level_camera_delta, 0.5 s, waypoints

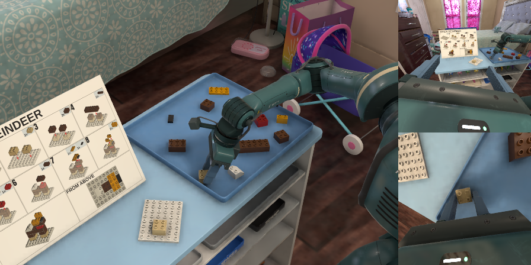R 40 1011 1025, -32 95 -2, -3 1 100, 37. L 127 773 447, -61 7 79, 77 24 58, 110. Base. Camera 1039, 1 65 76, 100 -2 0

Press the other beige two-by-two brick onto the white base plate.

R500500500500500500463 B499500500
